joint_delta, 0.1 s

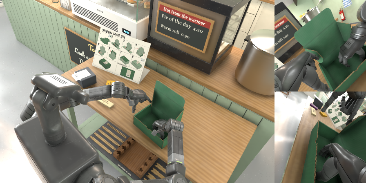R joints 56 23 -60 75 73 -61 -33, 534 -38 817, 1 0 -100, 34 94 1, 58, tips 15 8 125, 21 81 125, 4 82 125, -13 84 122, -27 86 109. L joints 48 31 -45 111 29 -78 42, 531 103 944, 18 -11 -98, -96 21 -20, 71, tips 15 12 123, 15 -105 124, 6 -44 74, -10 -40 66, -21 -39 60. Torso joints 298. Base. Camera -113 -475 1896, 52 50 -70, 73 -69 5

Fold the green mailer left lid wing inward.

R490500498493500508490485t500507500i500498500m500498500r500500500l500500500 L515424451473357436577501t500500500i503497499m500501500r500500500l500500500 B500500500
